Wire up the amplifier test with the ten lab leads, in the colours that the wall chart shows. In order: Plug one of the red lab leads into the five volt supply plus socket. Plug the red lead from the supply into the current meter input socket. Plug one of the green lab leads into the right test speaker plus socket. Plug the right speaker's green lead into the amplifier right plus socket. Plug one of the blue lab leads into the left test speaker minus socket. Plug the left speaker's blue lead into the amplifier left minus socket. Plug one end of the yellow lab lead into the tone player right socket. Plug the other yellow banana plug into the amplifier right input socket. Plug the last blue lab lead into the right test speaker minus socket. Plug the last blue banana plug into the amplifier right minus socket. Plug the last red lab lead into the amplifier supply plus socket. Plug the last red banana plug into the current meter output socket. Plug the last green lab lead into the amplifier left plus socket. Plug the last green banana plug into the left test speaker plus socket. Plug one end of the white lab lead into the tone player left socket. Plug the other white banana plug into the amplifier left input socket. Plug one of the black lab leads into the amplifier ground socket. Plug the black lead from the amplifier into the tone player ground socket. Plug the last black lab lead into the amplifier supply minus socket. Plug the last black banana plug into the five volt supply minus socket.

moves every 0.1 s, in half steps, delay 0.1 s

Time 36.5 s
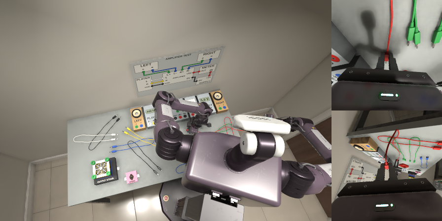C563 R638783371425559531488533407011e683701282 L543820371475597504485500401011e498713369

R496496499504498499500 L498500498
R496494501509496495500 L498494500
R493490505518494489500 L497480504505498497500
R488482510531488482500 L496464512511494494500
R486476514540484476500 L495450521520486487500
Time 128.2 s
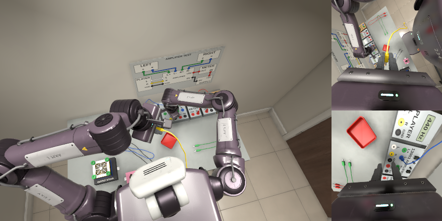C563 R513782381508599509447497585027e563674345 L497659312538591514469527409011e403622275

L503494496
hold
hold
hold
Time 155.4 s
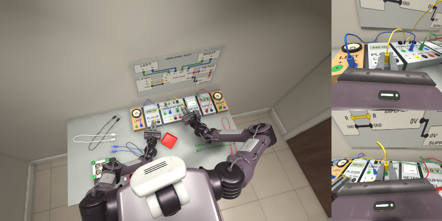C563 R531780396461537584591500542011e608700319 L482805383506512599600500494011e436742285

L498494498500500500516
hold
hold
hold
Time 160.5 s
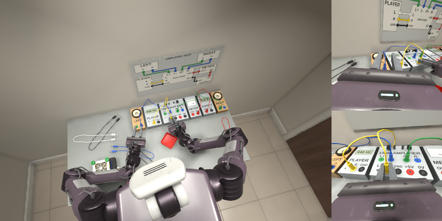C563 R511805389464536586592501539011e586722323 L459780363506512599600500494027e398728276

R500528500
hold
hold
R500514500
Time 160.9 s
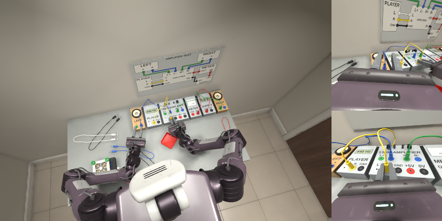C563 R511806389464535586592501539011e584723322 L459780362506511599600500493027e399728276

R500504500
R500500500
R500496498
R500494498
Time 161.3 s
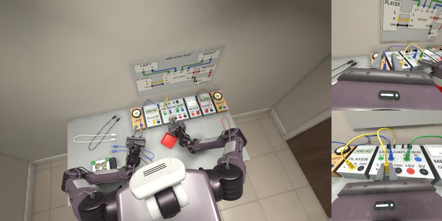C563 R511806389464537586592500539011e585723323 L459780363506512599600500494027e398728276

hold
hold
R498494498500500500516
hold
hold
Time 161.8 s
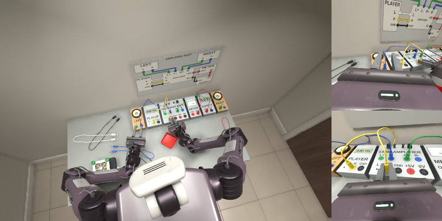C563 R511806389464538585592500539011e586722323 L459780363506512599600500494027e398728276

hold
R500494498
hold
hold
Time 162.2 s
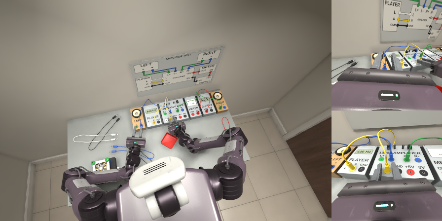C563 R511805390464537585592500539027e586722323 L459780363506512599600500494027e398728276

R500502498
R501500496 L498498498501498496500
R503498492 L497498495499498492500
R506496487 L489498492494496483500
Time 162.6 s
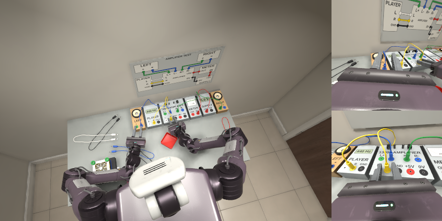C563 R511805389464538585592500539027e586722323 L459780363506512599600498494027e399728276

R507492481 L479498489489492468500
R508488473502500502500e508494501 L470500485485488453500
R509486465502498502500 L459502480481482440500
R503482456499494506500 L447500474480476432500
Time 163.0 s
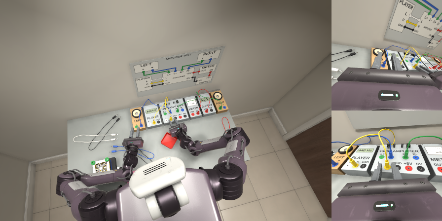C563 R513804386464537585592501539027e588721322 L455780361504518598597475501027e394726273

R497480451497492510500 L442498471480472428500e455460461
R487482450489490517500 L440498471480470428500
R479484450480486527500 L437498472482468431500
R471484451473486532500 L440500471484466433500
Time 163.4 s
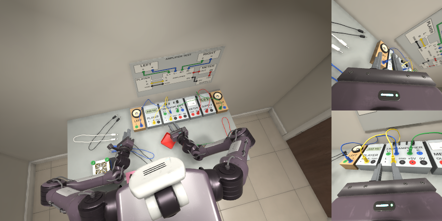C563 R512800376456537582589509544027e593718321 L442780356498534594569432526027e385718264

R467484453467486531500 L442500471485464437500
R460484456465488531500 L444500471487462439500
R458486457463490529500 L443498473488462444500
R454486459462492527500e505482509 L445500474490462446500
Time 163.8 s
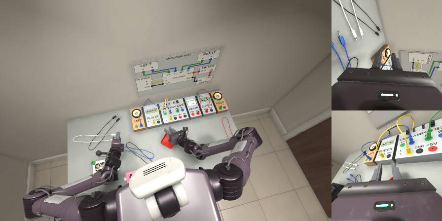C563 R503796364437542565577545545027e599713320 L427780349492549587513414549027e377709254

R451486460460494524500e498484512 L447500474490460448500
R449490462459496520500e494488511 L449500474489460452500
R449488464459498516500e490492513 L449500474491460454500
R447490464457502514500 L450502472491458454500
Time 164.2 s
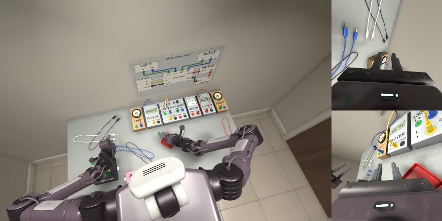C563 R492794356427548549565569530027e599710322 L415781344488560579466422553027e373699246

R445490465456504510500 L452502472492456456500
R445490465457506506500 L451500474492456458500
R443490465457508504500 L451500474492454458500
R440492467455512503500 L450502472492452458500
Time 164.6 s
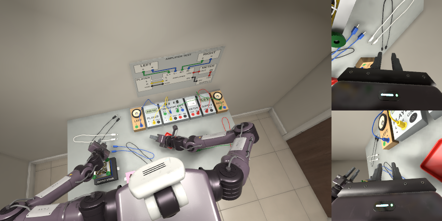C563 R479792349425556534561580502027e595710325 L404781338484569570427443539027e372690240

R438490466453514501500e454504525 L450502472494450461500
R437492464450514497500 L448502472493446463500
R435492464450516495500 L448502472493442463500
R433492464449520492500 L446502470493440463500
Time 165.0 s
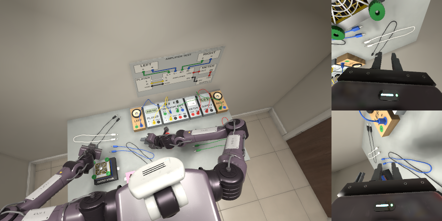C563 R466790342427565521559576472027e586712330 L393782333481577561406467513027e371684237

R431492461445522490500 L446502470493438465500
R431492459443524489500 L446502470495432467500
R432492457441524487500 L444502467497428467500
R438492458441524487500 L448502468496430471500
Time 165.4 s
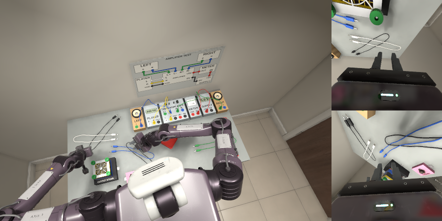C563 R448789334434575501554548431027e570716333 L379783326477586544408496460027e371681235

R445492461445522488500e419510498 L454502473496432475500
R456494467451518489500 L463502476497440481500
R469494475461514490500 L474500484500452486500
R483496481473510492500 L484500487499468492500
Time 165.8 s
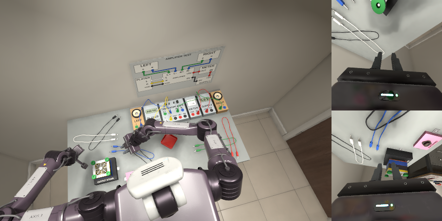C563 R436788326440577480544512411027e553719333 L369784321474592530437508423027e371681236

R490496488484506496500 L491498491498486498500
R495496493492502499500 L497498495500496500500
R501498496
L500498498
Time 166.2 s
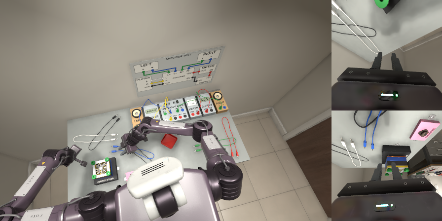C563 R433787324441577474541500409027e547720332 L366784320474593527446509416027e371681236

hold
L502498498
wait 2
R504498499 L507496497
hold
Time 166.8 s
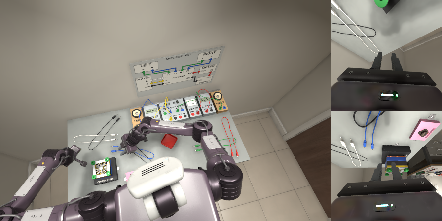C563 R433787324441577474541500409027e547720332 L366784320474593527446509416027e371681236

R504500499
hold
hold
B501501500
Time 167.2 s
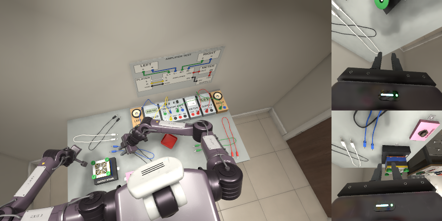C563 R434787324441577474541500409027e547720332 L367784320474593527446509416027e371681236

B506508500
B514520499
B521531497
B524535497
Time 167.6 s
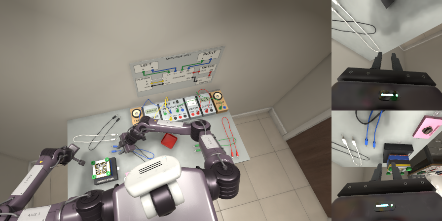C563 R429787327441576474541501409027e543720333 L362783322473592528446509416027e367681238

B523533498
B517524499
B508511499
hold
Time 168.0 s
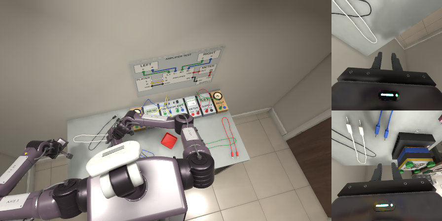C563 R412788334442577474541500409027e528720340 L345785330475593527446510417027e351681246

hold
hold
hold
hold
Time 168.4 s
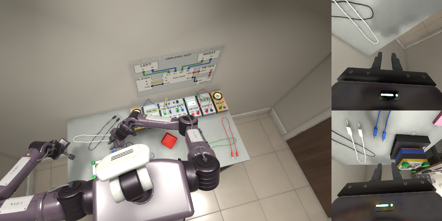C563 R416787333441576474540501409027e529720340 L349783329473592528445509417027e351681246

hold
L504498499
hold
hold
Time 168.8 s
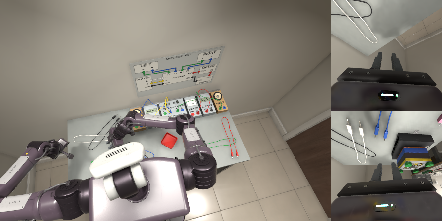C563 R413788334441577474540500409027e528720340 L347784330474593527445509417027e351681246

R505520497500504500500
R500548498500506500500
R501576496500508500500
R503594496500508500500
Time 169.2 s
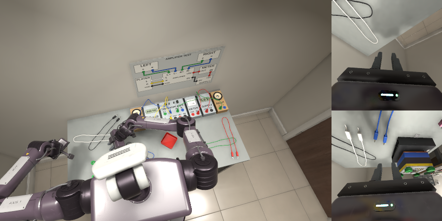C563 R414795333440577476538500407027e528722338 L347784330474593527445509417027e351681246

R505594495
R505580497500504502500
R504558499
R502538498
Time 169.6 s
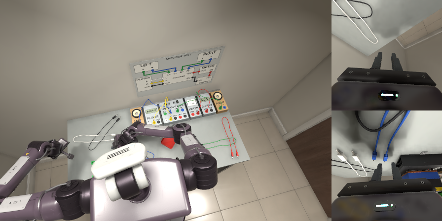C563 R414814333439576478534500406027e524729332 L347784330474593527445509417027e351681246

R502524500
R502512498
R504506499
hold
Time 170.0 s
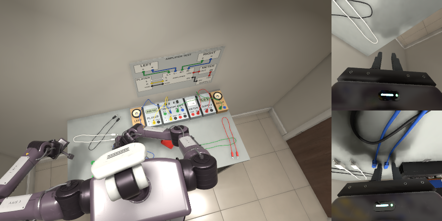C563 R414819333439576478534500406027e521731330 L347784330474593527445509417027e351681246

hold
R502500498500500500473
hold
hold
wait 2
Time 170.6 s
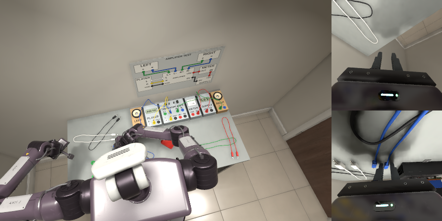C563 R414819333439576478534500406012e521731329 L347784330474593528445509417027e351681246

hold
R504494499
R506484499
R508466499
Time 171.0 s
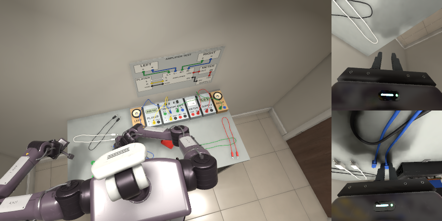C563 R415819333439576478534500406011e521731330 L347784330474593527445509417027e351681246

R514448498
R522426499500498500500e538476530 L504498501
R530404501e547468535
R539390498500496502500e556464533 L502498502
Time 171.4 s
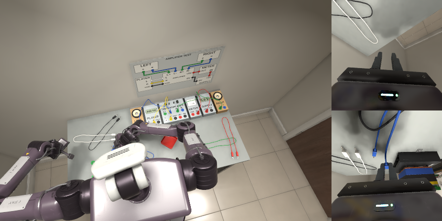C563 R418805333439576478534500406011e529728334 L347784330474593527445509417027e351681246

R549382495500492502500 L502498502
R557380494499492504500 L504498503
R564380493497492506500
R568382490497490506500 L504496501
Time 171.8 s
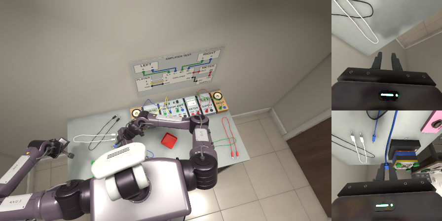C563 R429780332439575476538501408011e544720340 L347784331474593527445509417027e351682247

R572386489497490506500
R576388489495490505500 L502498500
R578388490495492505500e571448501 L502498502
R579390488495494505500
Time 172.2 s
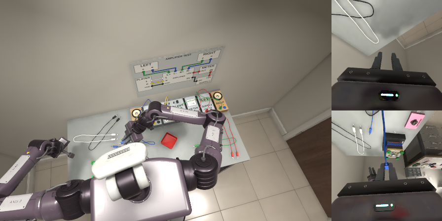C563 R445754330437572470544501410011e560711341 L347784331474593528445509417027e351682247

R581392488495496505500 L502498500
R581392488495496505500 L502498500
R581388488495498505500 L502496500
R577388487493500505500 L502496500
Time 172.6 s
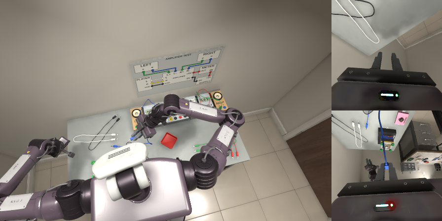C563 R462731328435569467546501411011e577699337 L347784332474593528445509417027e351683248

R575386487493500507500 L502498500
R569382486495500507500 L502498500
R565378487495500505500e547448458 L502496500
R556376488493500505500 L502496502
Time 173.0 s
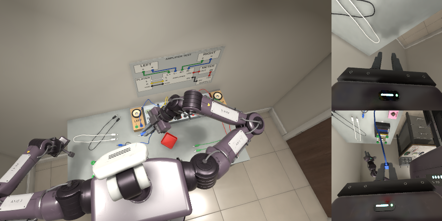C563 R476709326432565466545500411011e591689327 L347784332474593527445509417027e351683248

R550372489493500507500
R542374490493500507500
R532380491493500507500
R522398491493498507500
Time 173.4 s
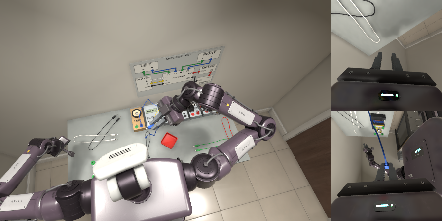C563 R488679323429561464544498410011e597680321 L347783333474593527445509417027e351683248

R513418492495496507500e487480518
R509442493e495476505
R505464495e502478500
R505480495498500502500
